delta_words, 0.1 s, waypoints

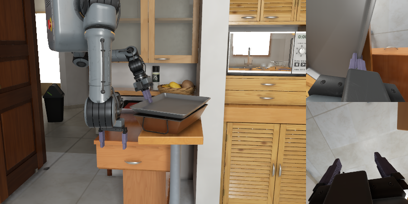R -177 455 1242, 0 100 0, 98 0 -21, 94. L -19 318 1567, 36 92 -16, -82 39 43, 2. Base. Camera 597, 0 20 98, 100 0 0

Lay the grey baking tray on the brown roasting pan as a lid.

R left 1 cw 1 L right 4 down 14 near 2 tipright 1 close 2 B499500500
